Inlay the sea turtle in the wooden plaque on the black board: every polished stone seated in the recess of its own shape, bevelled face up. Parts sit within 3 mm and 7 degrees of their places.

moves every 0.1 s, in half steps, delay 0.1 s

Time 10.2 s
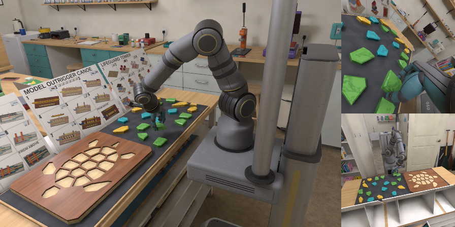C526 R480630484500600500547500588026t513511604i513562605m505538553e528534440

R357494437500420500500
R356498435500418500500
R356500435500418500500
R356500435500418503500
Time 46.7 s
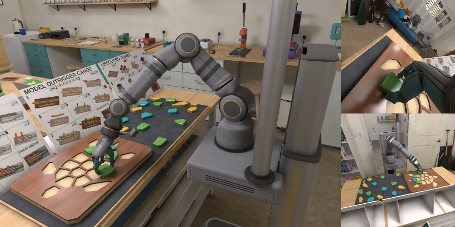C526 R440635422500600500434500425026t513511605i512562605m506537555e515546470

R464448501500494500500m500501498
R452476501500490500500
R450508500500490500500
R463528502
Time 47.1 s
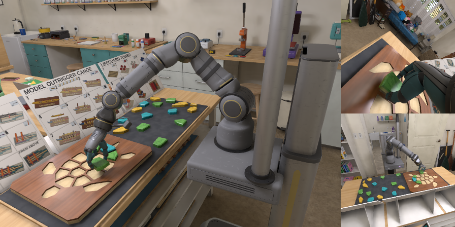C526 R434630422500600500437500423027t513511605i512562605m506538553e514546469

R479530499
R493520501
hold
hold
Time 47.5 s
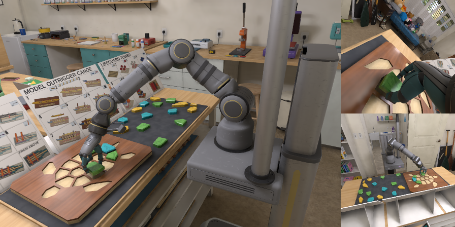C526 R430635422500600500438500421027t513511605i512562605m506538553e509552470

hold
hold
R501510502500498500500
R501518502500496500500
R500520500
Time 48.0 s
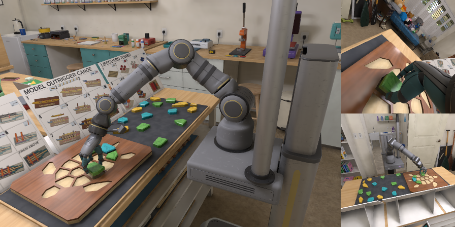C526 R430635422500600500438500421027t513511605i512562605m506538553e509552470

R498514501500496500500
R500508500500496500500
R503504500t499515498
R504500502500500500500
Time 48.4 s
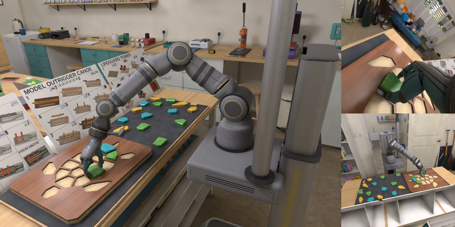C526 R430638422500600500440500420027t513511605i512562605m506538553e508554470

R502500506500504500500
R501500504
R500500503500500500500
hold
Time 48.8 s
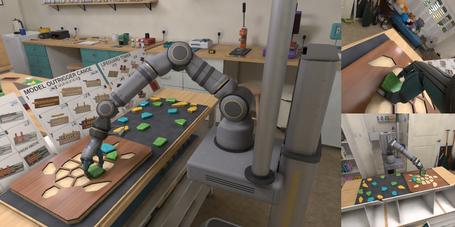C526 R431638422500600500439500420026t511511604i512562605m506538553e508554470

hold
hold
Rt501511498i502489498
R501498502t500504500i500496500
R501496502t500499500i500501500
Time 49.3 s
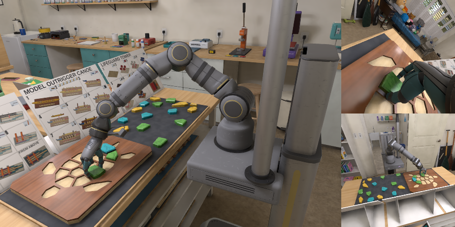C526 R430638422500600500440500420027t512511604i512562605m506538553e508554470

R501492502t500499500i500501500
R500476503t500498500i500502500
R502458506500502500500t500498500i500502500
R511448519500510500500t500495500i500507500m500500501
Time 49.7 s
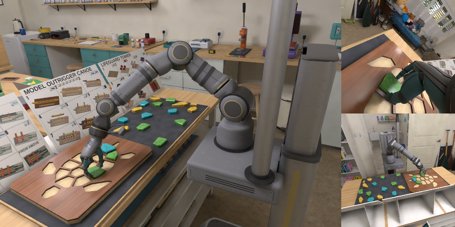C526 R430636422500600500440500420030t512509604i512565605m506538553e508553470

R522448539500520500500t500494500i500509500m500499505
R538462567498536501500t501496500
R551478593498550501500i501504500m500500505
R565490620499564498500t501500500m500500505
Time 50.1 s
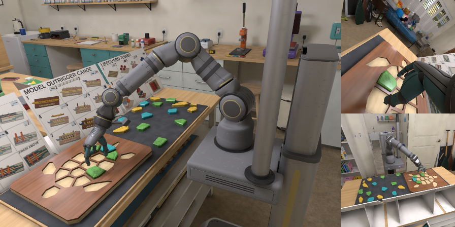C526 R434629429499600500430500428039t512504605i512574605m506537557e515547471

R575496638499572498500
R581500648499578498500
R584500651500580500500m500500501
R585502653502582499500
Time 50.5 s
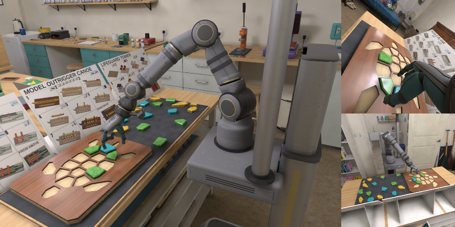C526 R446628450499600499408499461039t513504605i513574606m506537561e530537472

R585500653502582499500
R584500654500582497500
R584500654502582499500
R584500654502582499500
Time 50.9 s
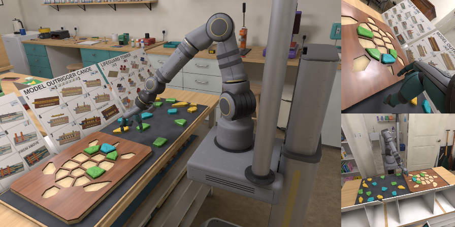C526 R459628475499600500400499506039t513504605i513574606m506537562e543530467

R584498651500582500500
R581496645500578500500
R580496641500574500500
R580498641502574499500
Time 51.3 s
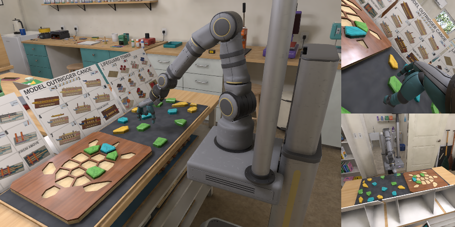C526 R474629501499600499415500553039t513504605i513574606m506537562e546528460

R583498647502578499500e475504495
R585498656503582497500e461508503
R586498663503584497500
R580506657503580497500
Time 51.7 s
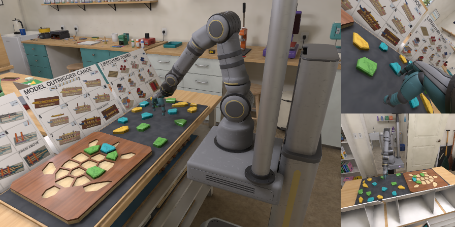C526 R485629521499600499440500580039t513504605i513574606m506537562e543529459

R575518643503574497500
R563532620503560497500
R547542591503546497500
R528542560503528497500
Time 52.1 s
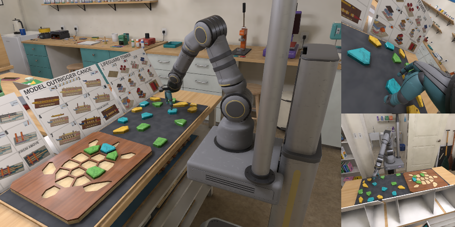C526 R497632542499600499476501597039t513504605i513574606m506537562e534533464

R515536534503516497500
R504526515
hold
hold
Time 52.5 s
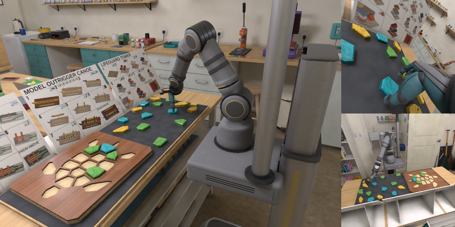C526 R499638548500600500486500599039t513504605i513574606m506537562e526537468

hold
hold
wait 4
R500518500t500503500i500497500
R500532500t500504500i500496500
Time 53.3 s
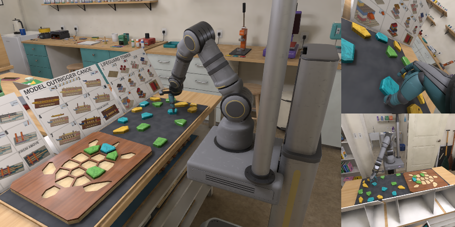C526 R499638548500600500486500599039t513504605i513574606m506537562e525538468

R500530500498498501500t500504500i500496500
Rt500504500i500496500
Rt500504500i500496500
Ri500496500
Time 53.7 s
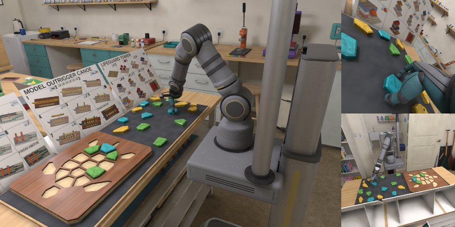C526 R499642548500600500485500599033t513508605i513570606m506537562e523540470

Rt500504500i500495500
Rt500504500i500495500
Rt500504500i500495500
Rt500504500i500495500
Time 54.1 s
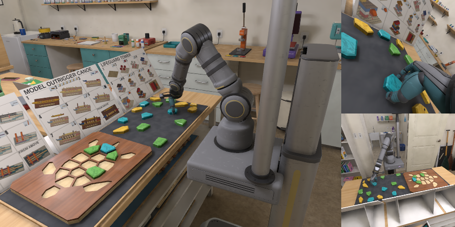C526 R499642548500600500485500599025t513513605i513564606m506537562e523540470

Rt500502499i500496499
Rt500508499i501491498m500500499
Rt500513498i501487497m500500497
Rt500514498
Rt501515497i502487497m500500497
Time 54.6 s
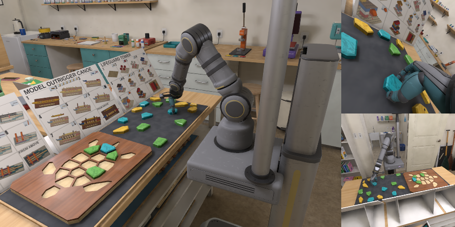C526 R499642548500600500485500599023t513514604i513561605m506537560e523540470

Ri502486497m500500497
R500488500
R499470498t501514498m500500497
R494452489500494500500
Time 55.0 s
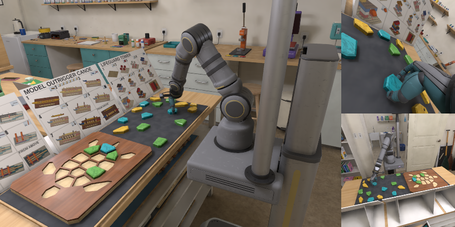C526 R499642548500600500485500599022t513514604i513562605m506537557e523540470

R482442476500484500500
R466440453500468500500m500500498
R449444428500450500500
R435458409500434500500
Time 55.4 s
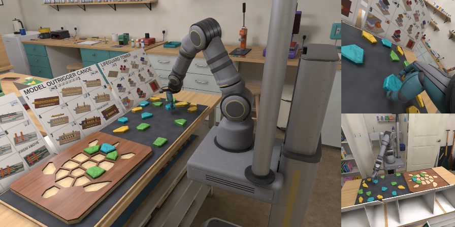C526 R496633543500600500474500597023t513514604i513561605m506537554e530535466

R424474392500424500500
R417486384500418500500
R416494380500416500500
R413496380500414500500e539498522
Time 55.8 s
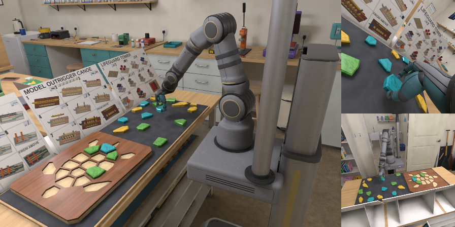C526 R484629526500600500438500578022t513514604i513561605m506537553e541530464

R409498375498412501500
R404498369498408501500
R399496365498406504500
R398496364498404504500
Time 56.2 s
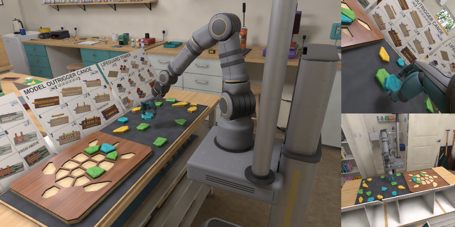C526 R470629506501600500408501540022t513514604i513561605m506537553e546530468

R399496363497404503500
R399496363497404503500
R402498363497404503500
R401498364498404501500
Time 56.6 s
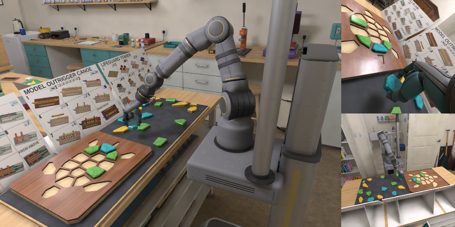C526 R454628484501600500401501487022t513514604i513561605m506537553e544535479

R402500363498404501500
R403500364498406501500
R410500372498410501500
R418502386498418501500
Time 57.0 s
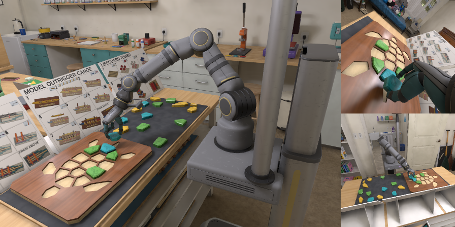C526 R439628462500600500421500438022t513514604i513561605m506537553e530546488

R435516409498436501500
R455530433498454501500
R474536459500472500500
R488532479
